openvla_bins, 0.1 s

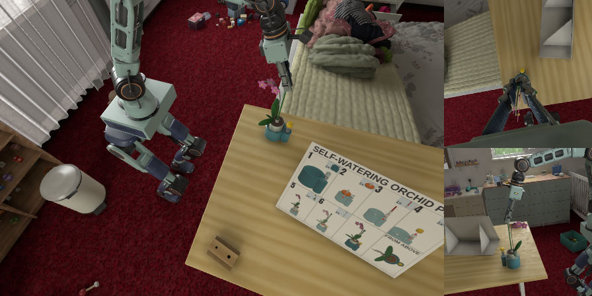R 217 -212 740, 39 54 74, -27 84 -47, 11. Base. Camera 852, -5 -49 -87

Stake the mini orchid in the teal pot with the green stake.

128 131 133 128 128 128 0 128 128 128
